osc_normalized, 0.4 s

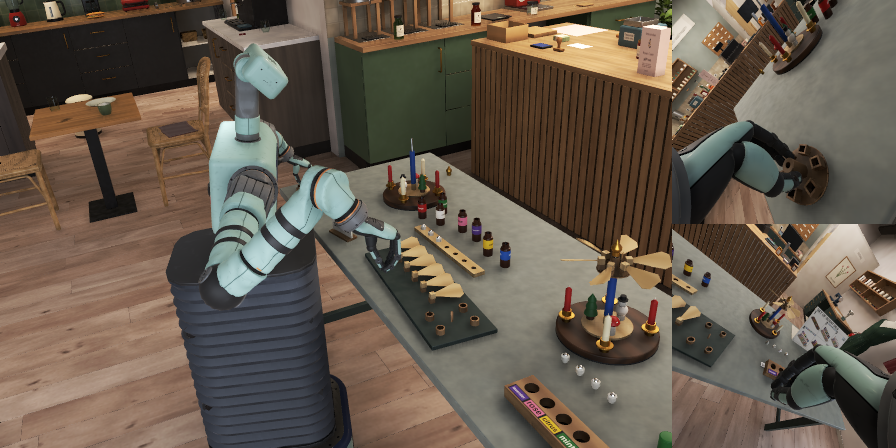R 319 -545 311, 0 0 -100, 100 -8 0, 0, tips 12 36 104, 18 44 105, 3 41 105. L 166 580 32, 0 0 -100, -99 -10 0, 16, tips 13 -25 104, 18 -53 105, 4 -56 105. Base. Camera 207 -1564 928, 3 89 -45, 99 -8 -10

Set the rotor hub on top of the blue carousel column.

[0.000, 0.000, 0.000, 0.000, 0.000, 0.000, 1.00, 0.000, 0.000, 0.000, 0.000, 0.000, 0.000, 0.000, 0.000, 0.000, 0.000, 0.000, 0.000, 0.000, 0.000, 0.000, 0.59, 0.000, 0.029, 0.007, 0.000, -0.015, 0.004, 0.000, 0.031, 0.001, 0.000, 0.000, 0.000]
